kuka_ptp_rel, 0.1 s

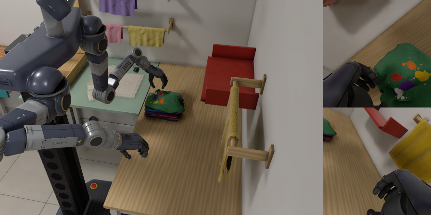R joints 92 103 -107 132 93 -23 -5, 358 -211 1113, 11 10 -99, 76 63 14, 30, tips 15 24 124, 21 69 125, 4 69 125, -13 70 122, -28 72 109. L joints 69 6 0 97 40 -86 -66, 323 474 931, 10 0 -99, -99 0 -10, 38, tips 16 -22 124, 21 -75 125, 4 -76 125, -13 -75 122, -27 -77 109. Torso joints 718. Base. Camera 591 -945 1982, -13 75 -64, 99 17 0

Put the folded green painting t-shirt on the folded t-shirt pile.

R: GRIP(30.3)
L: PTP_REL {A1 0.19, A2 0.16, A3 0.16, A4 -0.29, A5 0.08, A6 -0.11, A7 -0.35}
L: GRIP(30.2)
L: SET_thumb({thumb_x 0.3, thumb_y -15.2, thumb_z -2.6})
L: SET_index({index_x 0.0, index_y 8.4, index_z -1.3})
L: SET_middle({middle_x 0.0, middle_y 4.3, middle_z -1.3})
